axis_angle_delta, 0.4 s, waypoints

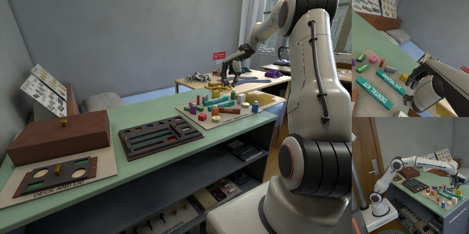R 697 -336 126, 1 1 -100, 99 14 1, 27, tips 21 41 176, 33 89 178, 9 90 177, -14 57 93, -30 56 84. Base. Camera -72 372 419, 81 -38 -44, -44 -90 -5

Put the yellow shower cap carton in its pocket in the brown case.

position: 10.2 1.7 -1.9; rotation: -0.21 -0.65 0.73 2.1; gripper: 2.9; thumb: 0.0 0.0 0.1; index: 0.0 0.2 0.0; middle: 0.0 0.2 0.1; ring: 0.0 0.0 0.1; little: 0.1 0.0 0.0
base: 0.0 0.0 0.0
